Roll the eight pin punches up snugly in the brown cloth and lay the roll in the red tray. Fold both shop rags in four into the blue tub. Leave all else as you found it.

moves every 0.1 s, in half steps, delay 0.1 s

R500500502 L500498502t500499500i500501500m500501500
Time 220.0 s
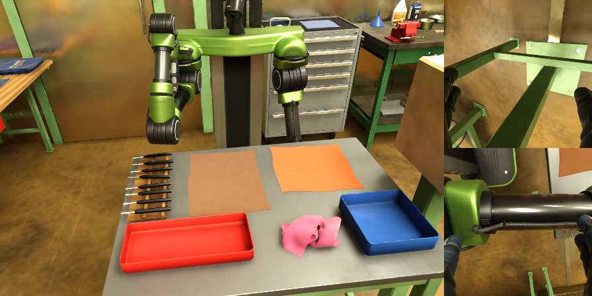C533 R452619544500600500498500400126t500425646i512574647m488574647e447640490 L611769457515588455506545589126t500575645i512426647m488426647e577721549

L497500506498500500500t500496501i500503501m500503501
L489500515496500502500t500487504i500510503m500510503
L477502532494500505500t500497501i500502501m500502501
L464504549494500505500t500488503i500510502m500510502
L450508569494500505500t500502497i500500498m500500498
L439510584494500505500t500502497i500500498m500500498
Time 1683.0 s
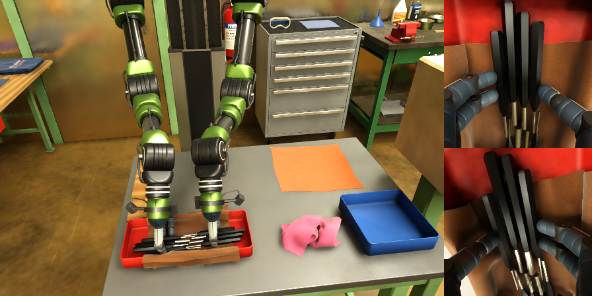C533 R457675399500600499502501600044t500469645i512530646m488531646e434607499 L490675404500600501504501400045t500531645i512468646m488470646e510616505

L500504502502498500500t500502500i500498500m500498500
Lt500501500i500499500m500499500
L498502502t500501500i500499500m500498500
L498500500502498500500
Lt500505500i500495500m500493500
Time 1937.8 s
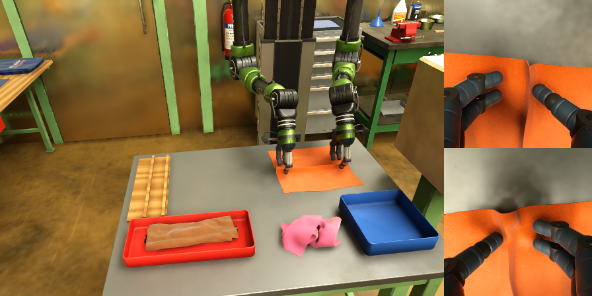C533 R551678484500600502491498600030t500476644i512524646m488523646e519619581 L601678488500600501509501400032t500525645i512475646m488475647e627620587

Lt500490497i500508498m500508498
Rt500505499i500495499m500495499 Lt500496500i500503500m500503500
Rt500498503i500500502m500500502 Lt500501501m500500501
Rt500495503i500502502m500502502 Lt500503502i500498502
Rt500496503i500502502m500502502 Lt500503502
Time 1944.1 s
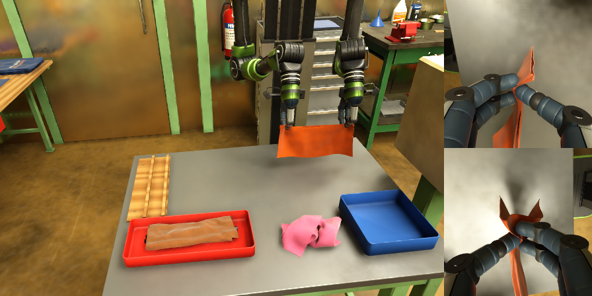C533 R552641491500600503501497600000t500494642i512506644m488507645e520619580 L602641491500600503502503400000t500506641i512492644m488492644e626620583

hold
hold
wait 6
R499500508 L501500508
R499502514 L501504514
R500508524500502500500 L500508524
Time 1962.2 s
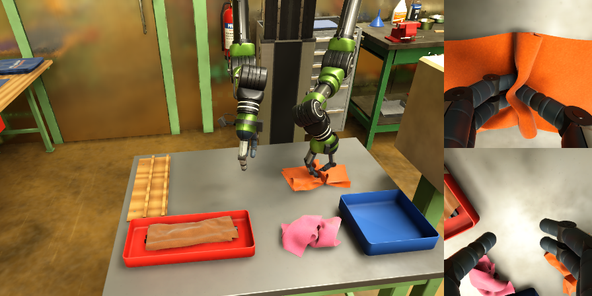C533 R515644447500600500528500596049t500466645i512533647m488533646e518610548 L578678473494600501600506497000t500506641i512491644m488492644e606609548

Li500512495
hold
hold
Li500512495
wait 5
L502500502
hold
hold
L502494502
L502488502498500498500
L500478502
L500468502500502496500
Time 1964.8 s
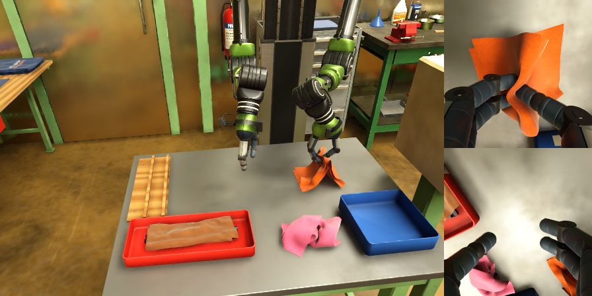C533 R515644447500600500528500596049t500466645i512533647m488533646e518610548 L578661471497600501598503483000t500506641i512492644m488492644e606610550

L507450489500526500500t500487494i500512495
L509448485500528500500
L510446481500530498500
L514444477500532498500i500513494
L514442475498532498500m500513494
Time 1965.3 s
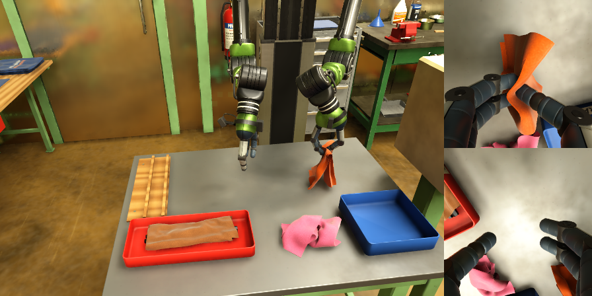C533 R515644447500600500528500596049t500466645i512533647m488533646e518610548 L580651469497600501594503466000t500506641i512492644m488492644e606610549

L516444473498532498500
L514448475498532498500
L514454477500534498500
L511464483500534500500
L509474487500532500500
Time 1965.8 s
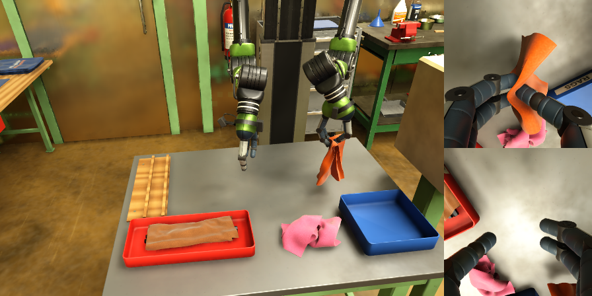C533 R515644447500600500528500596049t500466645i512533647m488533646e518610548 L582641463498600501584502446000t500506641i512492644m488493644e606609546

L505484494498522500500
hold
hold
hold
hold
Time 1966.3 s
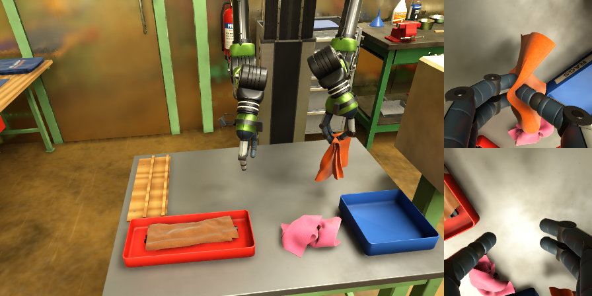C533 R515644447500600500528500596049t500466645i512533647m488533646e518610548 L583637461499600501575502434000t500506641i512492644m488493644e607609546

hold
hold
hold
hold
hold
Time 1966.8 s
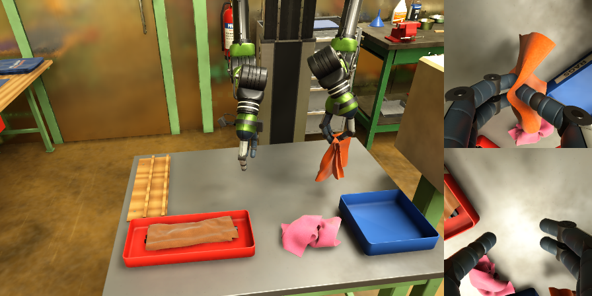C533 R515644447500600500528500596049t500466645i512533647m488533646e518610548 L583638461499600501575502434000t500506641i512492644m488493644e607609546

hold
hold
L504496496500510498500
L507494487498518498500
L514488473496524496500
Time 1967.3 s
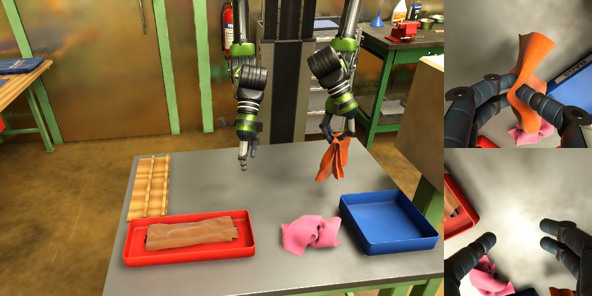C533 R515644447500600500528500596049t500466645i512533647m488533646e518610548 L583638461499600501575501433000t500506641i512492644m488493644e607609546

L520484458494526497500
L527480443494528497500
L532478433494528497500
L534478427494528497500
L536480425496528496500
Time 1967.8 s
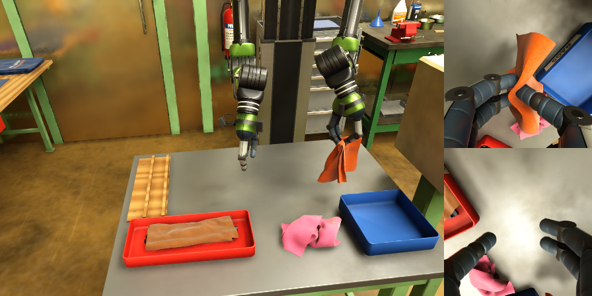C533 R515644447500600500528500596049t500466645i512533647m488533646e518610548 L587635452501600498562498421000t500506641i512492644m488493644e608607543

L536480425494528497500
L536484427494528497500
L534486431492526497500
L536490433490524497500
L538492430490522497500
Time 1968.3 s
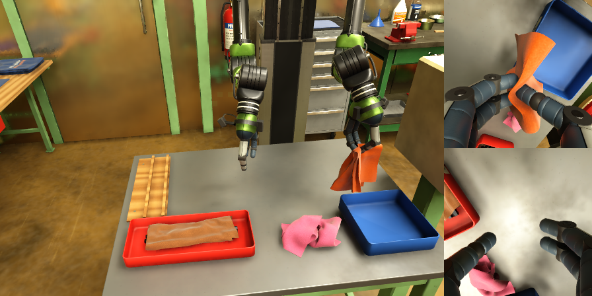C533 R515644447500600500528500596049t500466645i512533647m488533646e518610548 L594632437503600494545494411000t500506641i512492644m488493644e610603535

L540494428490522497500
L540494426490522497500
L538494428490524497500
L536494435488524497500
L533494443488524497500
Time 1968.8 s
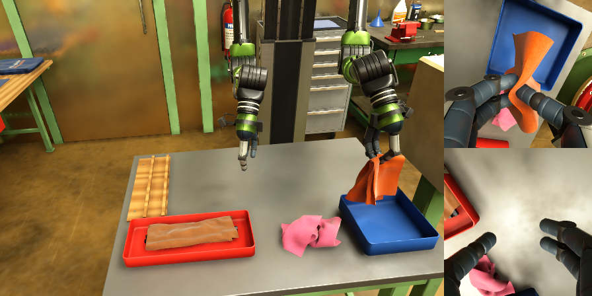C533 R515644447500600500528500596049t500466645i512533647m488533646e518610548 L602631422504599488531487406000t500506641i512492644m488493644e613598528

L526496458488522499500
L519496470490520499500
L513496483492514499500
hold
hold
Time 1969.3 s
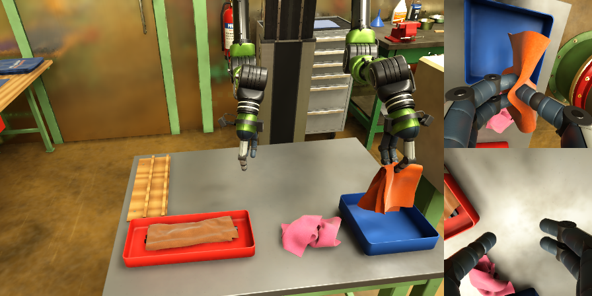C533 R515644447500600500528500596049t500466645i512533647m488533646e518610548 L607630413503598481516480403000t500506641i512492644m488493644e616597525

L500498502498502500500
hold
hold
hold
hold
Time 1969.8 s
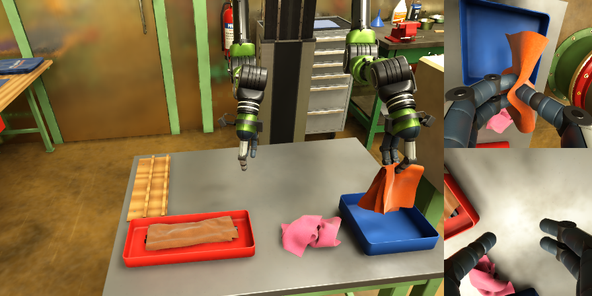C533 R515644447500600500528500596049t500466645i512533647m488533646e518610548 L607630412503598479515479403000t500506641i512492644m488493644e617597525

hold
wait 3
Re501504494 Le499502494
R500496502e501512492 L500496504e499510492
Re501522488 Le499518490
Re501530486 Le499526486
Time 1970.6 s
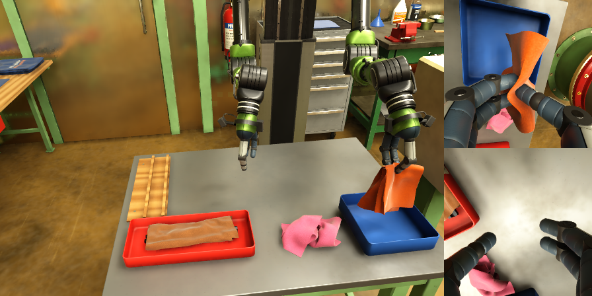C533 R515644447500600500528500596049t500466645i512533647m488533646e518611547 L607630413503598479515479403000t500506641i512492644m488493644e617598525

Re501536484 Le499532484
Re502540482 Le496536482
Re502542480 Le496536482
Re502542478 L500498502e496536482
Re502540478 Le496534482
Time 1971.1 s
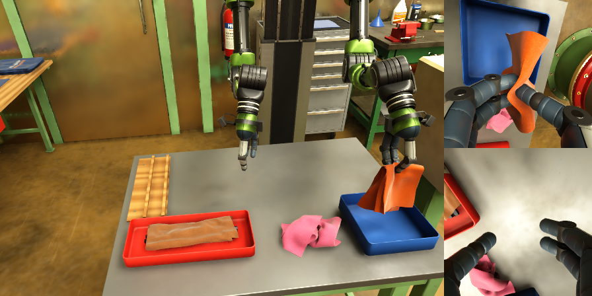C533 R515644447500600500528500596049t500466645i512533647m488533646e518618545 L607630413503598479515479403000t500506641i512492644m488493644e616604523

Re502536480 Le496530482
R502498502e502532482 Le497526484
R500500504e501524484 L500500502e499520486
Re501518488 Le499514490
R500500502
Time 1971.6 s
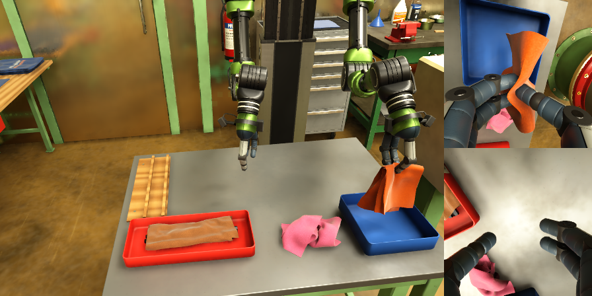C533 R515644447500600500528500596049t500466645i512533647m488533646e518626542 L607630412503598479515479403000t500506641i512492644m488493644e616611521

hold
hold
hold
L502500496498502498500
L505500486494502499500
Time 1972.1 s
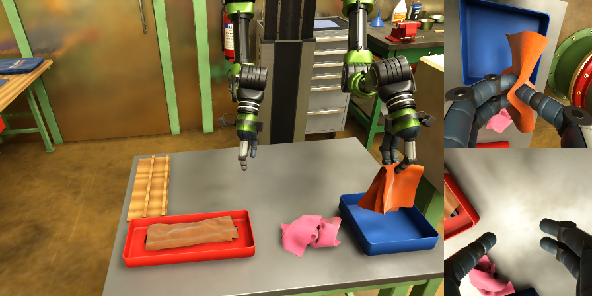C533 R515644447500600500528500596049t500466645i512533647m488533646e518627541 L607630412503598479515479403000t500506641i512492644m488493644e616612520

L507500467490504499500
L510502451488504499500
L511504437488504499500
L512504431486504499500
L512502429486504499500
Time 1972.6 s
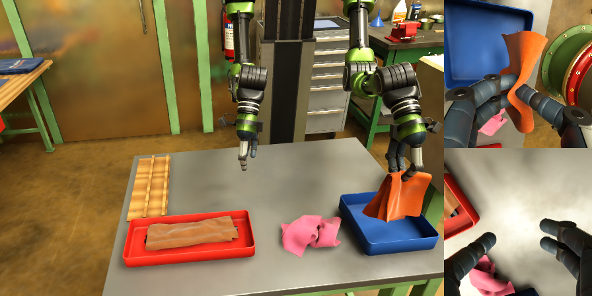C533 R515644447500600500528500596049t500466645i512533647m488533646e518627541 L608631404503596473512473404000t500506641i512492644m488493644e616610518

L510504433486504497500
L509504437488504497500
L507504443488502499500
L507504445488502499500
L507504445488500499500
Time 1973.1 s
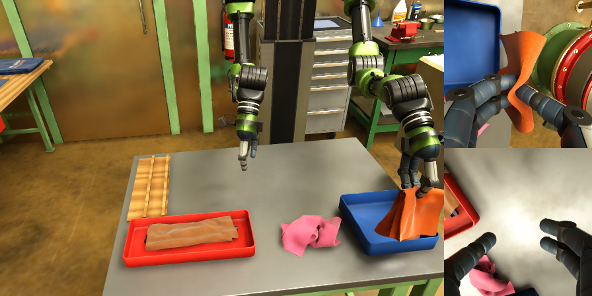C533 R515644447500600500528500596049t500466645i512533647m488533646e518627541 L610632390504594465509465407000t500506641i512492644m488493644e617602511

L505504447490500499500
L504506453490500499500
L503506464490502499500
L502510474490502501500
L503516484492502501500
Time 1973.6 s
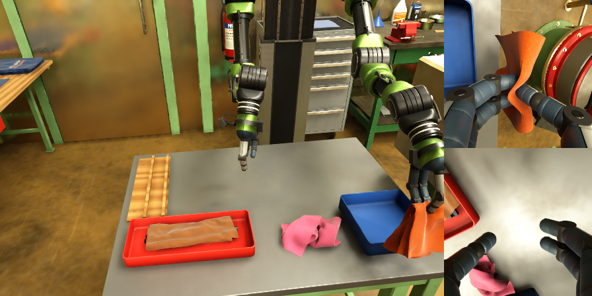C533 R515644447500600500528500596049t500466645i512533647m488533646e518627541 L611633380504591459509459409000t500506641i512492644m488493644e617594505

L501526492
L502536498
L502542500
L500540502
L500532502
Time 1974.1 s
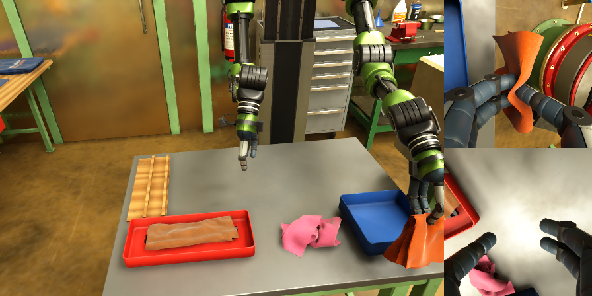C533 R515644447500600500528500596049t500466645i512533647m488533646e518627541 L611640377504590457508457410000t500506641i512492644m488493644e617591504

L500520504
hold
hold
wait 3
L501496506
L501494508
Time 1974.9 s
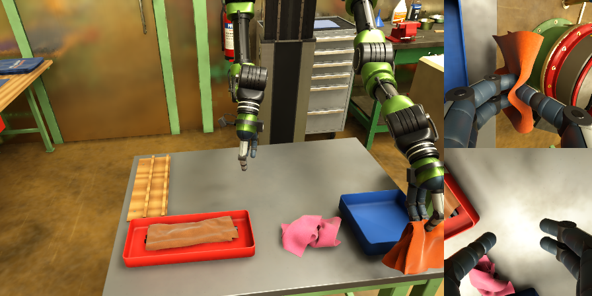C533 R515644447500600500528500596049t500466645i512533647m488533646e518627541 L611644377504590457508457410000t500506641i512492644m488493644e617589503

hold
hold
hold
hold
L501506512
L500516520
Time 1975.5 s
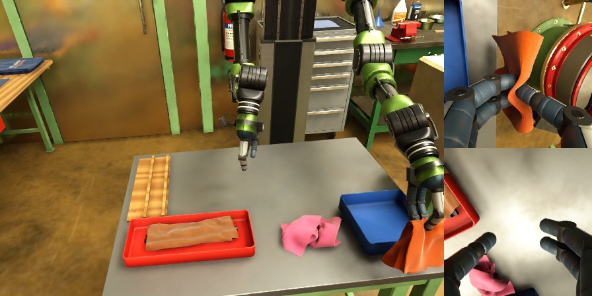C533 R515644447500600500528500596049t500466645i512533647m488533646e518627541 L611643377504590457508457410000t500506641i512492644m488493644e617590504

L499526532
L498530540
L498530544
L498528546
L498524544502500500500
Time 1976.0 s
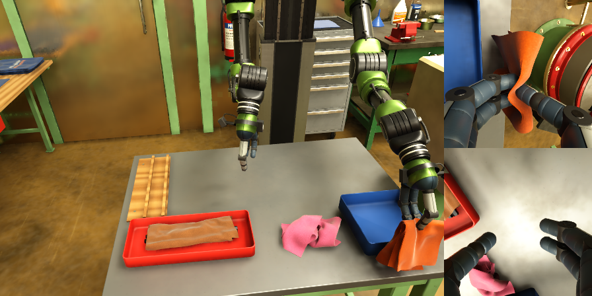C533 R515644447500600500528500596049t500466645i512533647m488533646e518627541 L611649383504590457508457410000t500506641i512492644m488493644e617599509

L498522546
L496520547
L496520549502500500500
L496520549502500500500
L496520551504500500500
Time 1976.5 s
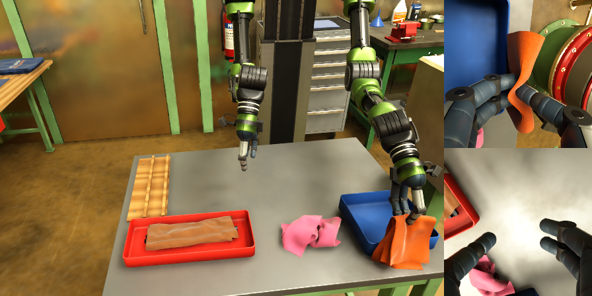C533 R515644447500600500528500596049t500466645i512533647m488533646e518627541 L610654392504591458508458410000t500506641i512492644m488493644e618609517

L496522551504500500500
L496524551504500500500
L496524549504500502500
L496524549504500502500
L496524547506500501500
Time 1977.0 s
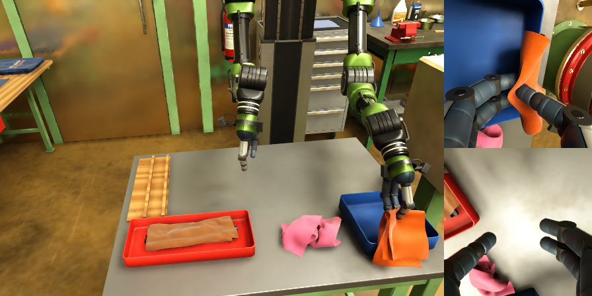C533 R515644447500600500528500596049t500466645i512533647m488533646e518627541 L609658402504592460509460409000t500506641i512492644m488493644e618617525

L496526547508500499500
L496526547508500499500
L496524547508500501500
L496522545508500501500
L498520540510500501500
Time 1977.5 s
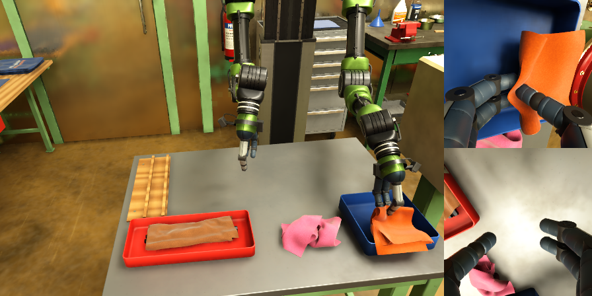C533 R515644447500600500528500596049t500466645i512533647m488533646e518627541 L608664411503594465509465407000t500506641i512492644m488493644e618622532

L497516536510500501500
L499512534510500501500
L497508532510500501500
L499506530510500501500
L498504528510500501500
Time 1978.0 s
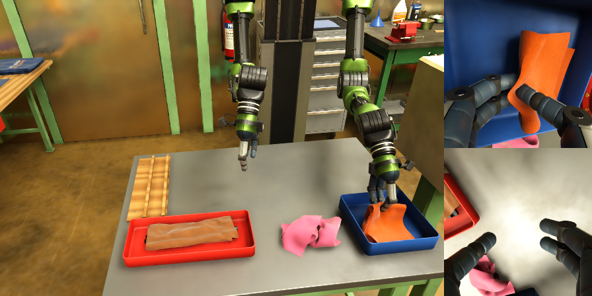C533 R515644447500600500528500596049t500466645i512533647m488533646e518627541 L608667418503596471509471405000t500506641i512492644m488493644e619625536

L498502524508500499500
L498502520508500499500
L499502514508500501500
hold
hold
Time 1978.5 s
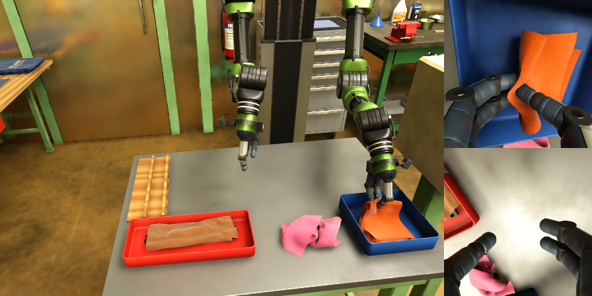C533 R515644447500600500528500596049t500466645i512533647m488533646e518627541 L607668422502597477509477403000t500506641i512492644m488493644e618626537

L500498504502500500500
hold
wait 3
L500498500
L500500498
hold
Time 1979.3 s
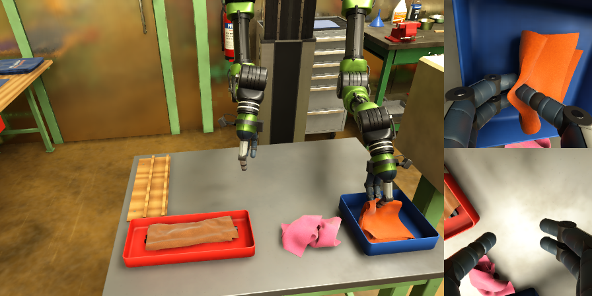C533 R515644447500600500528500596049t500466645i512533647m488533646e518627541 L607668422502598478509478403000t500506641i512492644m488493644e619626537

hold
hold
hold
L499500506506500501500
L499500510512500501500
L499500514518500502500
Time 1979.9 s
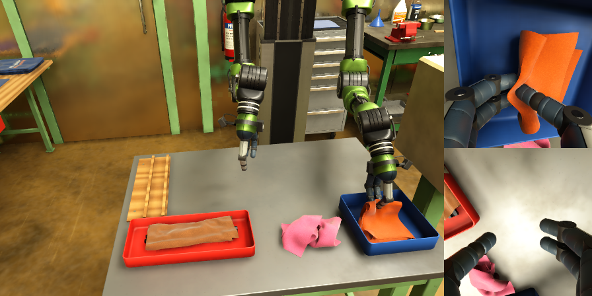C533 R515644447500600500528500596049t500466645i512533647m488533646e518627541 L607668422502598479509479403000t500506641i512492644m488493644e618625536

L499500514520500502500m500512495
L499498512t500492497i500508497m500507497
L501496510t500503501i500498500m500498500
L501494510504500500500t500513504i500490502m500489502
L501492510t500512504i500491502m500491502
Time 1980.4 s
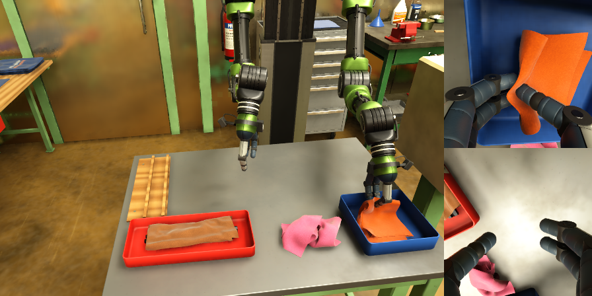C533 R515644447500600500528500596049t500466645i512533647m488533646e518627541 L607669424501599489509489401000t500506642i512492645m488492645e618623533

L499488510t500513503i500489502m500488502
L499486510t500506501i500495501m500494501
L499482512t500506500i500494500m500494500
L499478514t500503500
L500478518t500503500i500496500m500497500
